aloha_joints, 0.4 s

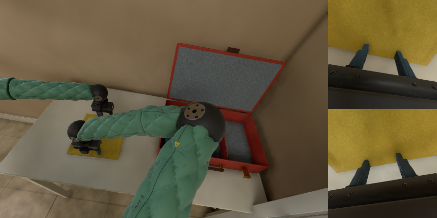R joints 107 17 -123 118 -89 57 -98, 582 58 27, 0 0 -100, 25 -97 0, 60. L joints 82 36 -94 97 82 -83 -104, 804 114 26, 1 0 -100, -25 97 0, 60. Torso joints 605. Base. Camera 357 -304 799, 64 10 -76, 30 -95 12
[1.435, 0.627, -1.633, 1.692, 1.427, -1.441, -1.808, 0.54, 1.864, 0.290, -2.155, 2.064, -1.557, 1.003, -1.705, 0.54, 0.605, 0.000, 0.000, 0.000]

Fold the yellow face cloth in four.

[1.426, 0.626, -1.634, 1.684, 1.429, -1.438, -1.816, 0.54, 1.852, 0.285, -2.161, 2.060, -1.572, 0.999, -1.697, 0.54, 0.605, 0.000, 0.000, 0.000]
